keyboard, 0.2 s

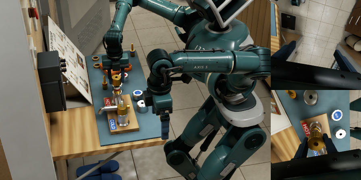R -125 1118 1595, -1 100 0, 99 1 13, 42. L 39 867 1015, 0 100 0, 19 0 -98, 110. Base. Camera 1263, -2 59 81, 100 4 0

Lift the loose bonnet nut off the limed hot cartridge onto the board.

R> r27 x10
